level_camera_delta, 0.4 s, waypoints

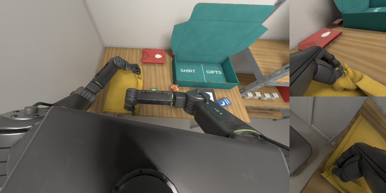R -74 639 183, 43 90 -5, -89 44 11, 0, tips 12 37 102, 16 48 106, 3 47 105, -10 41 103, -23 43 92. L -50 621 469, 37 89 -26, -59 0 -81, 0, tips 13 -40 101, 18 -49 105, 4 -48 104, -10 -45 102, -23 -47 92. Base. Camera 1467, 0 91 41, 100 0 0

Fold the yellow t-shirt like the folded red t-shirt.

R496505501500500497500t505524487i501482492m501492496r500500500l500500500 L482506501497500495500t503480488i499516493m500506497r500500500l500499500
